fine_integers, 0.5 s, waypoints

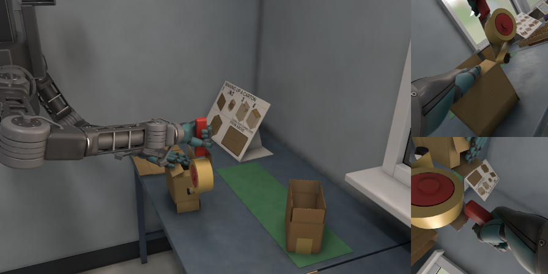R 625 -392 1144, 93 -34 -17, 32 94 -12, 0, tips 37 75 98, 19 39 76, 5 35 67, -9 31 65. L 503 -158 910, 36 -16 -92, -85 35 -39, 31, tips 55 -104 75, 26 -145 96, 5 -154 101, -18 -144 98. Base. Camera 233 -1428 1652, 29 86 -41, 95 -31 1
62483,-39247,114350,1976,17380,-3464,0,3733,7518,9761,1946,3949,7644,527,3512,6728,-938,3063,6468,50297,-15758,90955,-15956,23991,-4946,3091,5528,-10353,7454,2634,-14451,9577,523,-15438,10132,-1759,-14446,9775,0,0,0

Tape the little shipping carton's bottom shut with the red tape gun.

62359,-39317,114138,1981,17449,-3459,0,3428,9093,7994,1824,3643,6875,488,3714,6341,-942,3021,6035,50093,-15675,90350,-15994,24122,-4675,2493,5481,-10389,7529,2735,-13718,10355,398,-15285,10276,-1768,-14508,9719,20,1,1
